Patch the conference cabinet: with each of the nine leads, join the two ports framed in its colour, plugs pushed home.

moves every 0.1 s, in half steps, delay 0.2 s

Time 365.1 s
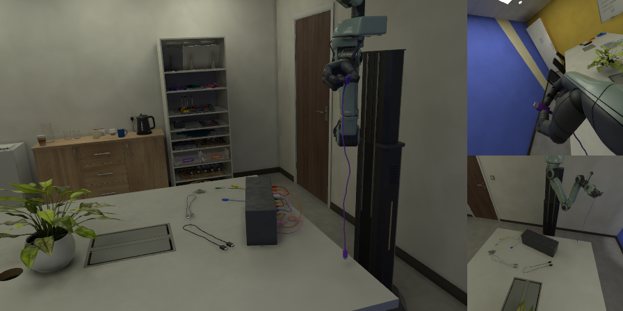C514 R592517557513542410401501486004t523539629i525570631m508554576r487552567e621580636

hold
hold
hold
hold
Rt500507497i500495497
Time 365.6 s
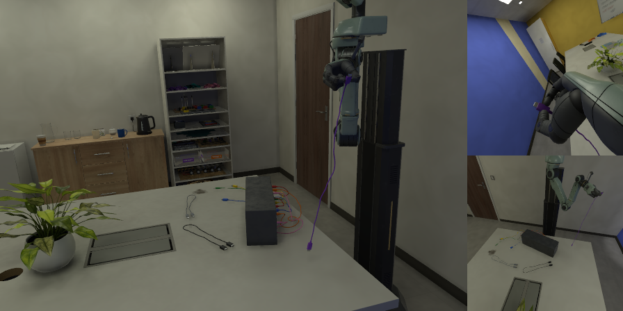C514 R592517557513542410401501486004t523539629i525570631m508554576r487552567e621580636

hold
hold
hold
hold
hold
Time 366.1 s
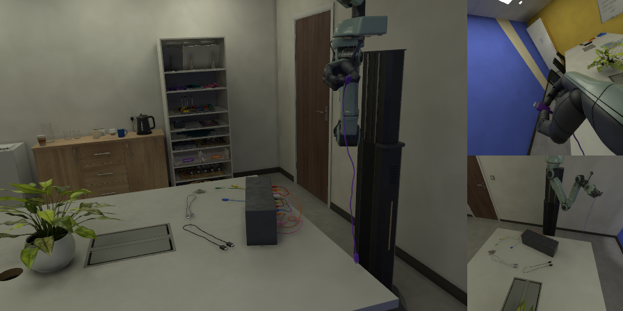C514 R592517557513542410401501486004t522539628i524570631m508554576r487552567e621580636

hold
hold
hold
hold
hold
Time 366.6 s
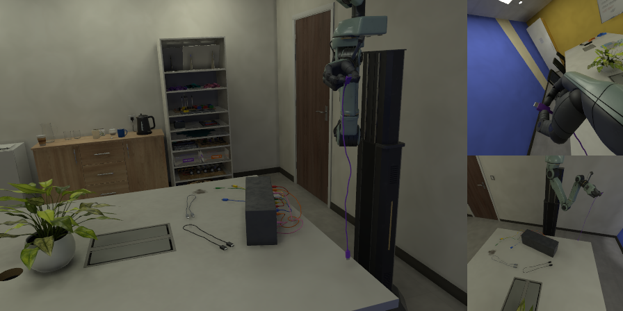C514 R593517557513542410401501486004t522539628i524570631m508554576r487552567e621580636

hold
hold
hold
hold
hold
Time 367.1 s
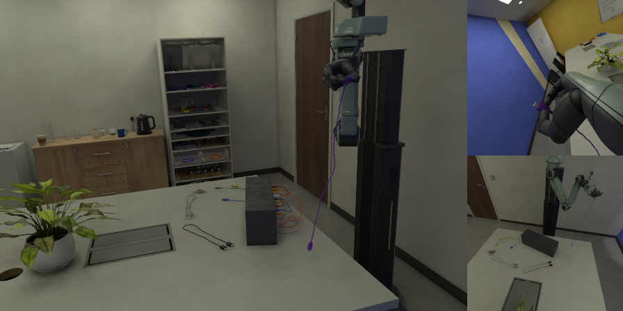C514 R593517557513542410401501486004t522539628i524570631m508554576r487552567e621580636

hold
hold
hold
hold
hold
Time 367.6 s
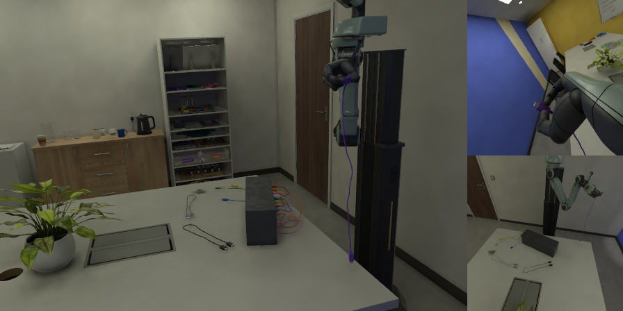C514 R593517557513542410401501486004t522539628i524570631m508554576r487552567e621580636

hold
hold
hold
hold
hold
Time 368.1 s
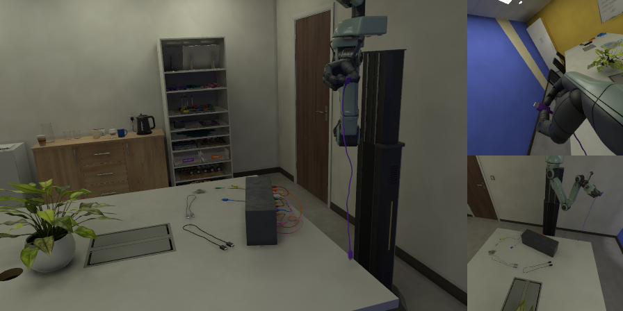C514 R592517557513542410401501486004t522539628i524570631m508554576r487552567e621580636

hold
hold
hold
hold
hold
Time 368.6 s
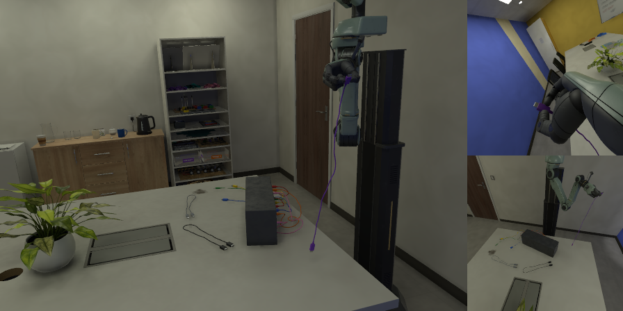C514 R592517557513542410401501486004t522539628i524570631m508554576r487552567e621580636

hold
hold
hold
hold
hold
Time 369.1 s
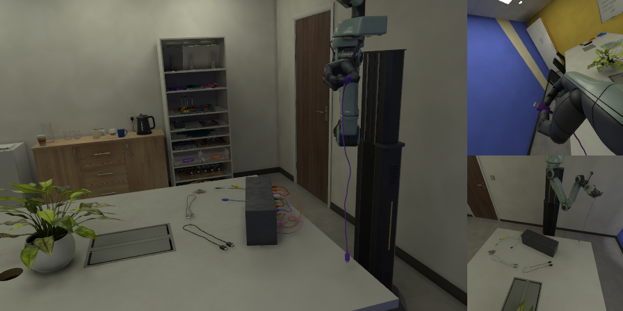C514 R592517557513542410401501486004t522539628i524570631m508554576r487552567e621580636

hold
hold
hold
hold
hold
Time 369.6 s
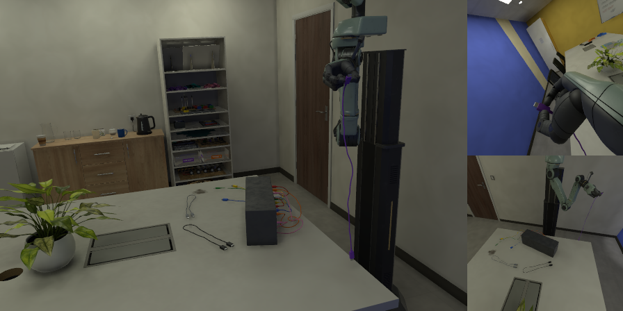C514 R592517557513542410401501486004t522539628i524570631m508554576r487552567e621580636

hold
hold
hold
hold
hold
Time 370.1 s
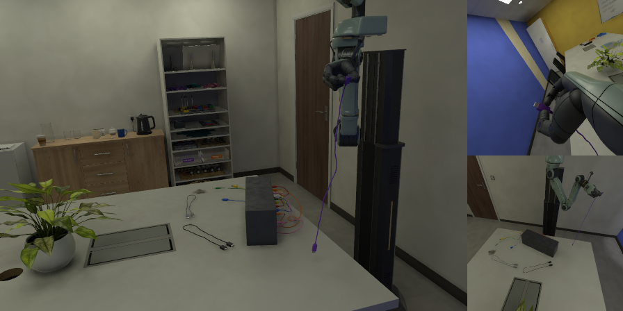C514 R592517557513542410401501486004t522539628i524570631m508554576r487552567e621580636

hold
hold
hold
hold
hold
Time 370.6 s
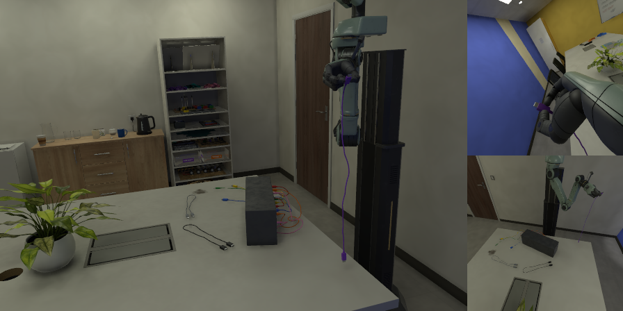C514 R592517557513542410401501486004t522539628i524570631m508554576r487552567e621580636

hold
hold
hold
hold
R491508498
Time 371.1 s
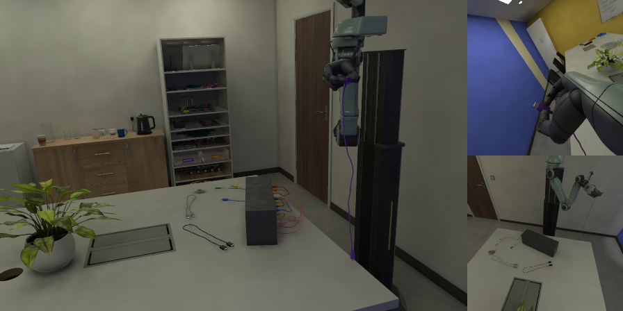C514 R592517557513542410401501486004t522539628i524570631m508554576r487552567e621580636

R481520493
R466538489
R450554488
R441570492i501493497
R442580501
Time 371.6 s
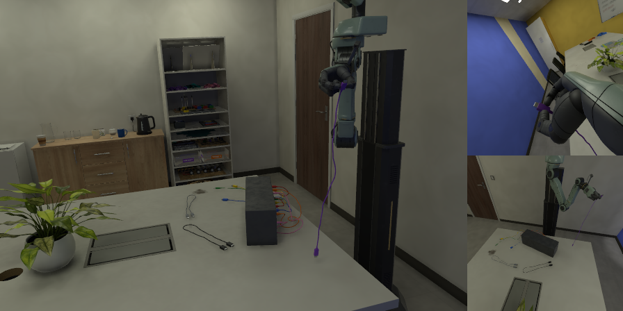C514 R585525554514542410401501485004t522539628i524570631m508554576r487552567e618584643

R448586515t502508496i502492496r500500501
R457590531t502510496i502491496
R470588546t502511495i502490495
R480586558500504500500t502512494i502489494
R486582565500508500500t502513494i502487493
